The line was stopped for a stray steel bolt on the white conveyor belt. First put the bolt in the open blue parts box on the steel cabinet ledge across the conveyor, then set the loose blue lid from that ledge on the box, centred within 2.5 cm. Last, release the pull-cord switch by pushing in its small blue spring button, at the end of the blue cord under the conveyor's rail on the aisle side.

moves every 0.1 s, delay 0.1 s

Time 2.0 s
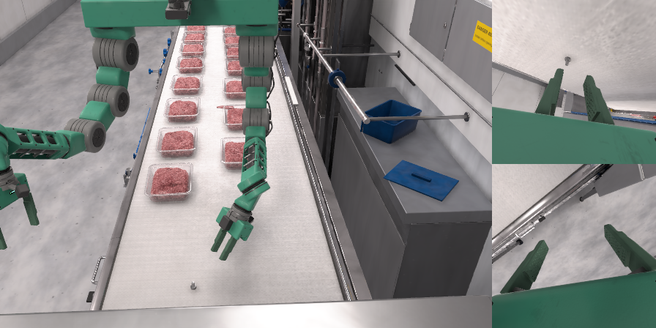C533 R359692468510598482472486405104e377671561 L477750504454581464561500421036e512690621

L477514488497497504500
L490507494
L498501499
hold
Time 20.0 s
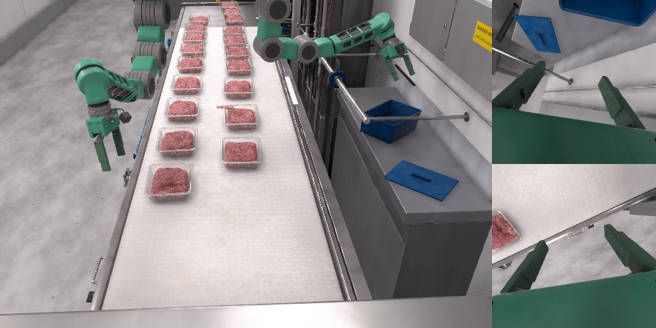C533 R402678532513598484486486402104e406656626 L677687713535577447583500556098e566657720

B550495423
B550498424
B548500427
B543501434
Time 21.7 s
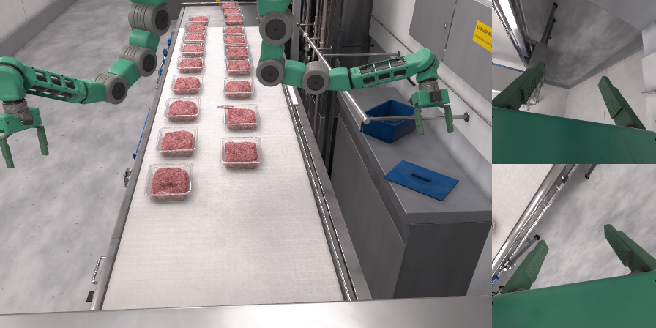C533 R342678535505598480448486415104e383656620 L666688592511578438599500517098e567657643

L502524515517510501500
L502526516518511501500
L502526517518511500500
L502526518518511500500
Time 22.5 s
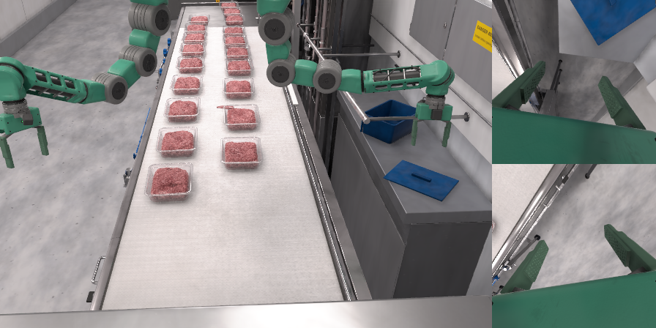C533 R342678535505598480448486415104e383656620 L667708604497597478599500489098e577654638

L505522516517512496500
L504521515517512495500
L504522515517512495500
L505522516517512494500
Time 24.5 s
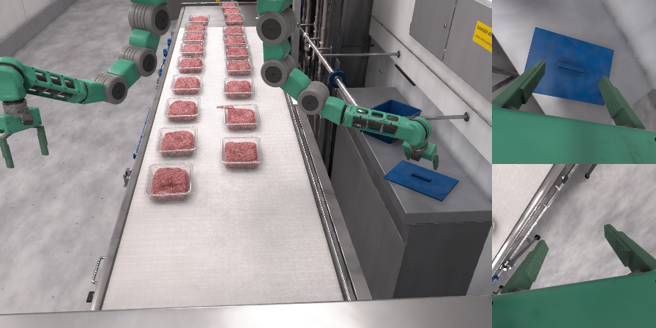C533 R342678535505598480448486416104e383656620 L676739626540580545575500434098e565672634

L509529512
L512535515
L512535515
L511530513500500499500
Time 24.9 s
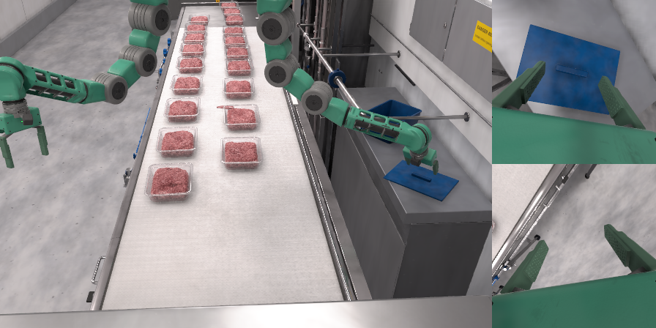C533 R342678535505598480448486415104e383656620 L679749630539580545575500434098e569672633

L508524510
L506518507
L504511504
hold
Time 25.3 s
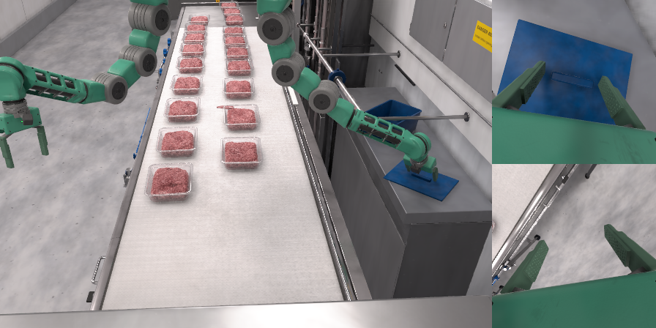C533 R342678535505598480448486415104e383656620 L683759635540580546575500434098e575671633

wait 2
L500500500500500500460
L500500500500500500460
L500500500500500500460
hold
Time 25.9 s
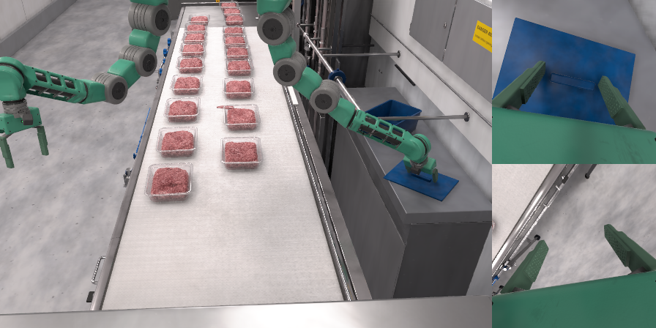C533 R342678535505598480448486416104e383656620 L683760635540580545575500434098e576671633

hold
L500500500500500500460
L500500500500500500460
L500500500500500500460
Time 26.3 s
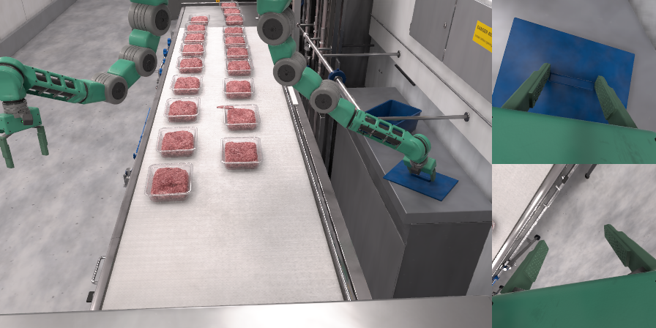C533 R342678535505598480448486416104e383656620 L683760635540580545575500434080e576671633

L500500500500500500490
L500500500500500500490
L500500500500500500490
hold
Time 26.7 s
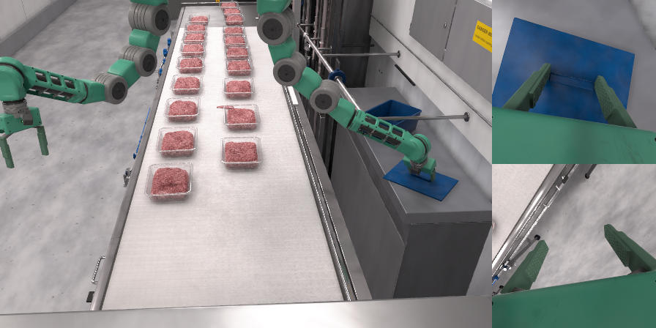C533 R342678535505598480448486416104e383656620 L683760635540580545575500434079e576671633

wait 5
L500489500
L501476499500502500500
L502462497500506500500
L501457494500511500500
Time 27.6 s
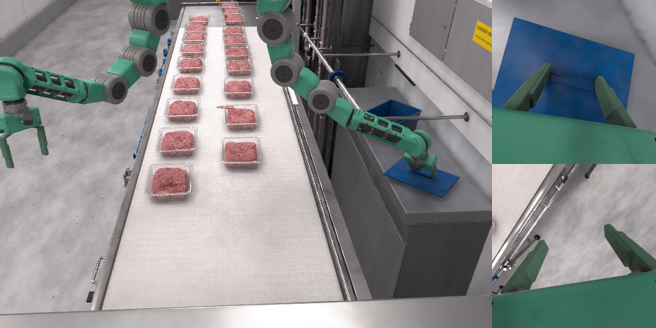C533 R342678535505598480448486416104e383656620 L683754635541580544574499433079e574671634

L501457492500516500500
L501461490500519500500
L502466490501520500500
L502468488500520500500
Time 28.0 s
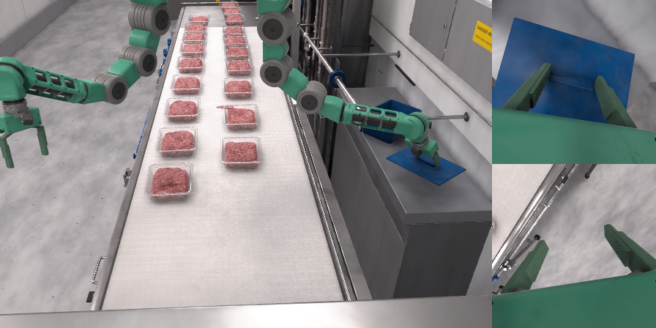C533 R342678535505598480448486416104e383656620 L684738631550580534557499418079e564674637

L502468487500520500500
L501466486500520500500
L500462485500520500500
L499458483500521500500
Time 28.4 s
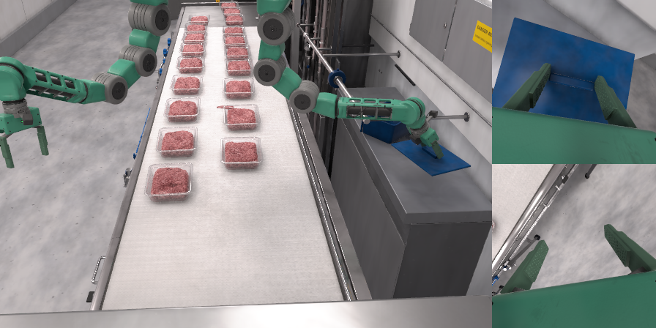C533 R342678535505598480448486416104e383656620 L684725626557580520533500405079e557674640

L499456482500521500500
L499456482500521500500
L499456481500520500500
L499456481500520500500
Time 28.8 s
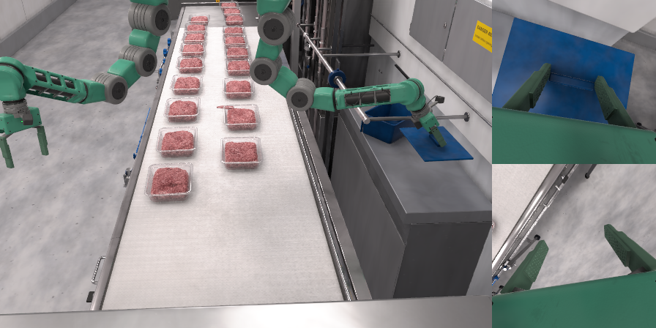C533 R342678535505598480448486416104e383656620 L683708619561580503504500400079e555673641

L499457482500520501500
L499460483500519501500
L499464485500516500500
L498472488500513500500e508495499
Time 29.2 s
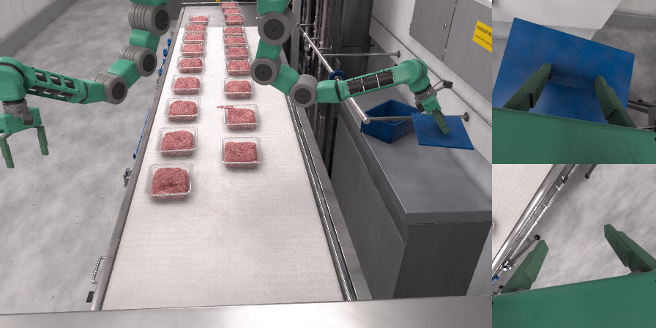C533 R342678535505598480448486415104e383656620 L683691612559580487478500402079e557669641

L498484493500508500500e505498500
Le503500500
hold
hold
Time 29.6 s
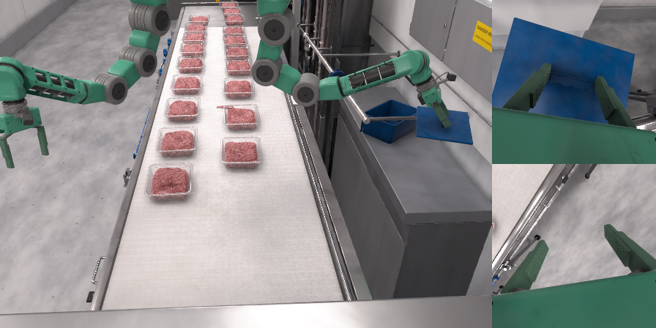C533 R342678535505598480448486416104e383657620 L682685610557580481469500405079e559668641

hold
hold
hold
L501500502
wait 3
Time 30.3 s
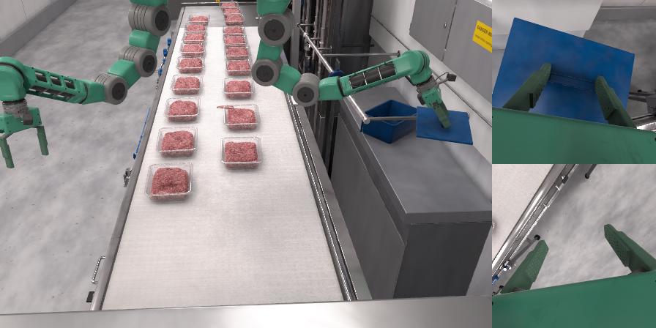C533 R342678535505598480448486416104e383657620 L683686610557580481469500405079e559668641

B499500500
B495498503
B486494508
B475489514
B464484519
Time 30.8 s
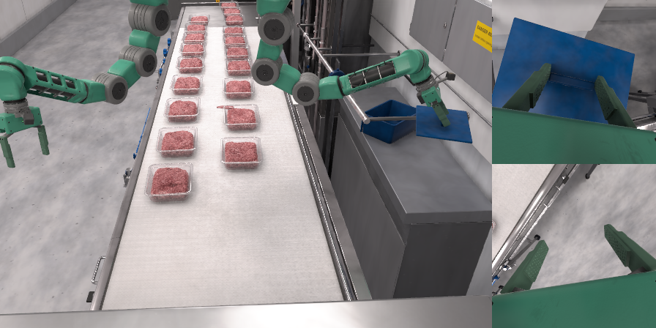C533 R342678535505598480449486415104e383657622 L683686614558580482470500405079e559668645

B454479524
B447475528
B442473531
B438471533
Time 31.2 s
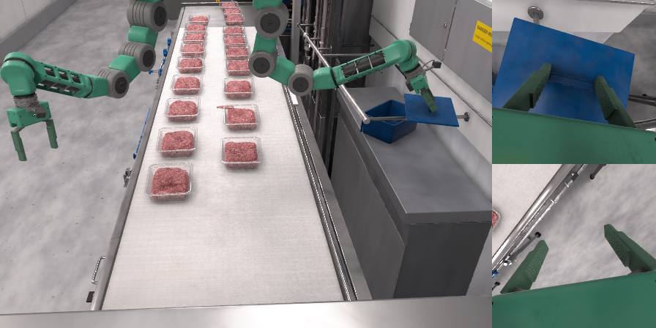C533 R347678548507598481456486411104e380656639 L680686652559580486477500403079e554668678

B437471534
B438471534
B442473532
B446475529
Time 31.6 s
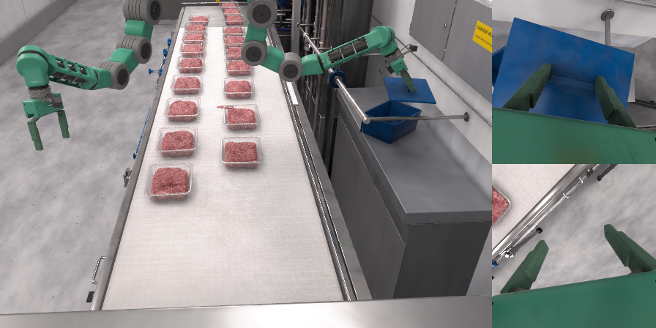C533 R351678563508598482464486408104e377657653 L674686695560580491486500401079e548668704

B453478526
B461483521
B471487516
B482492510
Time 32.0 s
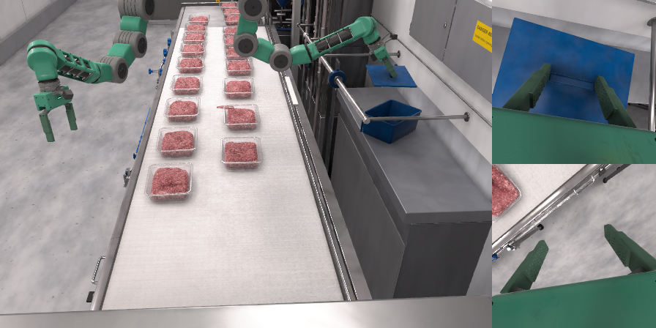C533 R354678575510598482471486405104e373657668 L666686732560580496493500400079e539668732

B493497504
hold
hold
hold
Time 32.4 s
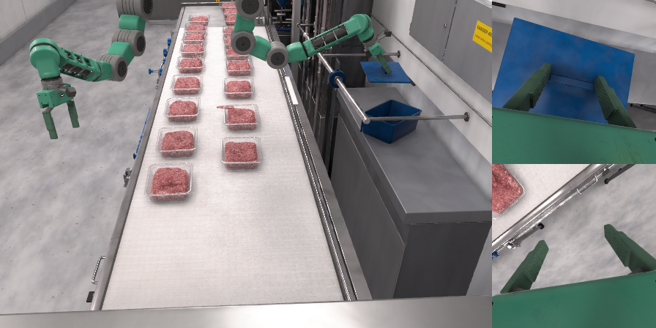C533 R355678578510598482472486405104e372657671 L664686740560580497495500400079e537668738

hold
hold
L504506499500505500500
L508514498500511500500
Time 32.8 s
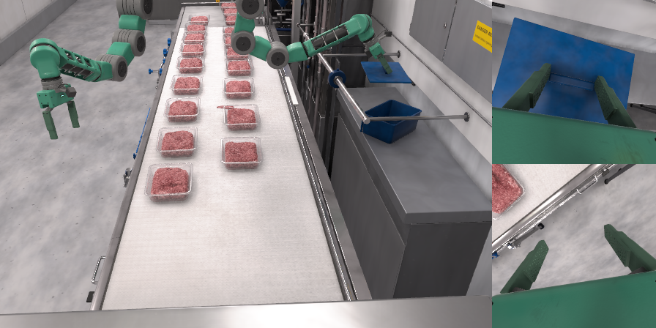C533 R355678578510598482472486405104e372657671 L664686739560580497495500400079e537668738

L511521498500516500500
L513523498500518500500
L514525498500519500500
L515527497500520500500
